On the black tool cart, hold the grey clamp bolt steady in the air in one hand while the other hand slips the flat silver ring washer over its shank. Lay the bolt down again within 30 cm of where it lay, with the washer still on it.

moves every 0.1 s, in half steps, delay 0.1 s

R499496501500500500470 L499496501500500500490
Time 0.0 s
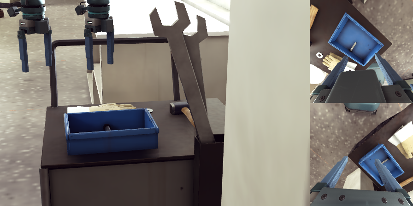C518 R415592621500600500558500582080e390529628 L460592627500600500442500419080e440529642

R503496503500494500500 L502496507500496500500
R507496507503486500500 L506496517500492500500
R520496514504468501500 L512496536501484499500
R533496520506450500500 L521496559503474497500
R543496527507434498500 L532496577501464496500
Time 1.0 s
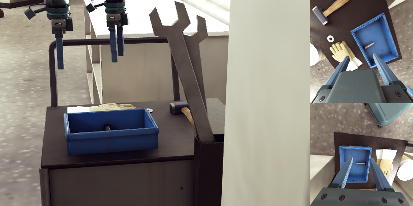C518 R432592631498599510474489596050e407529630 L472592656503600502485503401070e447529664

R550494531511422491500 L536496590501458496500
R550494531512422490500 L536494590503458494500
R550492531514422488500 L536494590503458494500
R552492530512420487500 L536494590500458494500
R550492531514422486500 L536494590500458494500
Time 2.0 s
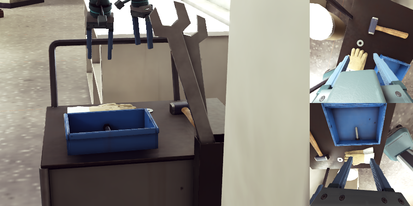C518 R460590648493596526401496487050e437529635 L492592703508599507559501419070e462529703

R510494507504480496500 L506494520500490497500
hold
hold
hold
hold
hold
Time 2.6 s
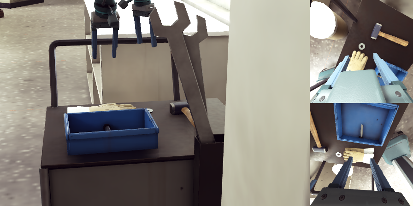C518 R462590649492596528403500474050e441529636 L494592707509599507564500423070e463529708

L497496500
R497502500e500506497 L497502500e501506499
R497512500e500516497 L497510500e501516499
R497522500e500526497 L497522500e503526497
R499532499e501536499 L497532500e503536497
R499542499e500542500 L497542500e504542498
R497550500e497544503 L499550499e506544500
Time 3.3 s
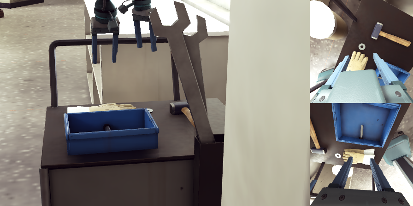C518 R462595649492596528403500475050e441535636 L494597707509599507564500423070e463535708

R497554500e497544506 L499554499e506544500
R497550500e499544501 L497552500e504544498
R497552500e500544500 L497552500e501544499
R497550500e500544500 L497552500e501544499
R497552500e500544500 L497554500e504544498
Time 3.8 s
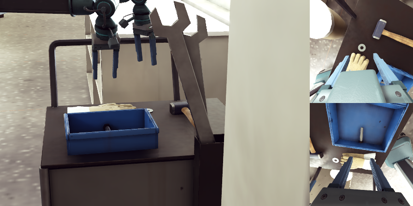C518 R462608649493596526403500475050e441547636 L494610707509599507564500423070e464547708

R497552500e500544500 L497554500e503544497
R497552500e500544500 L499552499e503544497
R499550499e501544499 L499552499e503544497
R499552499e500544500 L497554500e501544499
R497550500e500544500 L497552500e501544499
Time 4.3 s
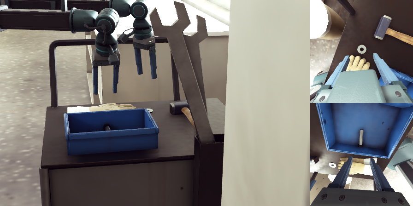C518 R462620649493596526403500474050e441560637 L494622707509599507564500423070e464560708

R497552500e500544500 L497552500e501544499
R497552500e500544500 L499552499e503544497
R499552499e500544500 L499554499e503544497
R499550499e500544500 L497552500e501544499
R497550500e500544500 L497552500e501544499
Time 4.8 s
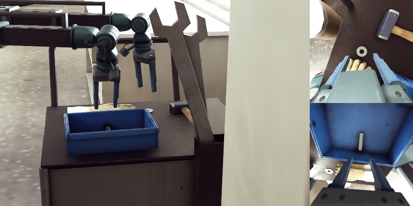C518 R462633649493596526403500475050e441572637 L494635707509599507564500423070e464572708

R497548500e500544497 L497548500e501544499
R497540500e501544493 L499540499e500544497
R499528499e501534493 L499528499e500534497
R499512499e501516496 L497512500e501516499
hold
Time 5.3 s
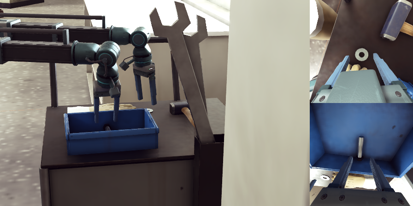C518 R462644649492596528403500474050e441584636 L494647707509599507564500423070e464584707

hold
hold
hold
R497498500 L500498500
R497510500e500516500 L500510500e503516497
R499526499e500530500 L497526500e501530499
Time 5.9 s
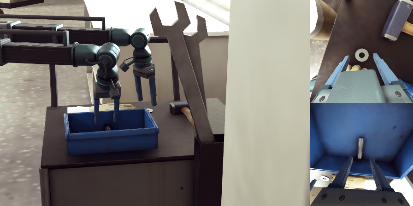C518 R462645649492596528403500475050e441584636 L494647707509599507564500423070e464584708

R500534500e501538499 L497534500e501538499
R499528499e500532500 L499528499e501532499
R497512500e499516499 L499512499e503516497
hold
hold
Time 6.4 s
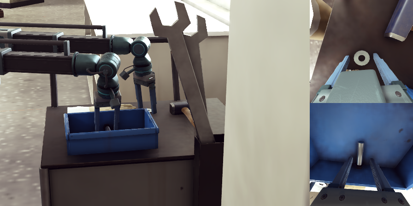C518 R462652649492596528403500474050e441592636 L494655707509599507564500423070e464592707

hold
hold
R500496514 L496494499
R502496524500500500460 L496494496500500500460
R500496520500500500460 L496494496500500500460
R499496507501500499460 L497496497500500500460
